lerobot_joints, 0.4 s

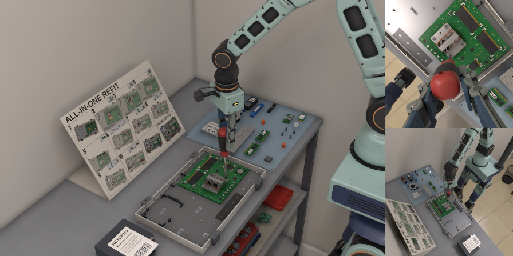R joints -10 23 2 116 1 41 -50, 440 98 187, -2 2 -100, 88 -47 -3, 30. Torso joints 442. Base. Camera -136 1072 1077, 47 -65 -60, -83 -56 -3
{"j1.pos": -10.4, "j2.pos": 23.4, "j3.pos": 2.4, "j4.pos": 116.3, "j5.pos": 0.7, "j6.pos": 41.2, "j7.pos": -49.7, "grip.pos": 22, "t1.pos": 442.4, "forward.pos": 0.0, "left.pos": 0.0, "turn_left.pos": 0.0}

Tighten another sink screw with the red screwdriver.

{"j1.pos": -20.9, "j2.pos": 23.2, "j3.pos": -9.9, "j4.pos": 117.7, "j5.pos": 8.5, "j6.pos": 39.4, "j7.pos": -3.5, "grip.pos": 15, "t1.pos": 442.8, "forward.pos": 0.0, "left.pos": 0.0, "turn_left.pos": 0.0}
